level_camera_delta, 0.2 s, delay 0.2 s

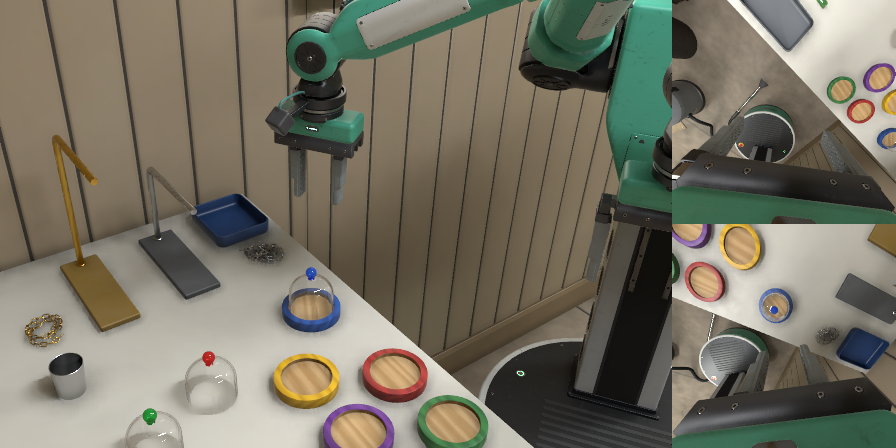R -15 529 896, -1 100 1, -93 -1 36, 45. L 337 461 610, 0 100 0, -94 0 35, 110. Camera 710, 1 55 84, 100 -2 0

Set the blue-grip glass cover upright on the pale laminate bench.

R487553443500500501500 L500500500500500500500
